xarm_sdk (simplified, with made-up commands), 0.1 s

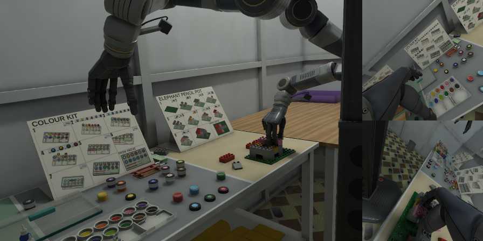R 171 -269 73, 0 0 -100, 30 95 0, 26, tips 15 27 124, 24 67 125, 7 67 125, -10 43 56, -22 41 51. L 362 400 331, 0 0 -100, -95 30 0, 96, tips 15 12 123, 21 -106 124, 4 -106 125, -13 -107 122, -28 -104 102. Base. Camera -95 856 422, 53 -82 -21, -85 -52 -9
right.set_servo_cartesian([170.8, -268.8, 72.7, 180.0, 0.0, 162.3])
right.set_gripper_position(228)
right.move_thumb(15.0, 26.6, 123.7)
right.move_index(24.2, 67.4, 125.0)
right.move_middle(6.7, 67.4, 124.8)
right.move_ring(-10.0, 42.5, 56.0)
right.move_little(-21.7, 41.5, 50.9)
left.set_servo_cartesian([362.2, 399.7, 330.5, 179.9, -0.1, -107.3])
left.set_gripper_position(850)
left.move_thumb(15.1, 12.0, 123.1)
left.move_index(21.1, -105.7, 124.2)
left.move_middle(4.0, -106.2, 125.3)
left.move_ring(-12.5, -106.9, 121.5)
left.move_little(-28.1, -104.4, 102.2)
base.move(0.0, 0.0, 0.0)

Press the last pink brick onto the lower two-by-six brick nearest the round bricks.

right.set_servo_cartesian([170.2, -268.5, 61.5, 180.0, -0.1, 162.3])
right.set_gripper_position(95)
right.move_thumb(19.0, 55.6, 113.7)
right.move_index(22.0, 53.7, 121.1)
right.move_middle(5.6, 53.2, 119.2)
right.move_ring(-10.2, 42.8, 55.6)
right.move_little(-21.1, 40.8, 51.6)
left.set_servo_cartesian([362.4, 399.8, 330.3, 179.9, -0.1, -107.3])
left.move_thumb(15.0, 12.0, 123.1)
base.move(0.1, 0.1, 0.0)
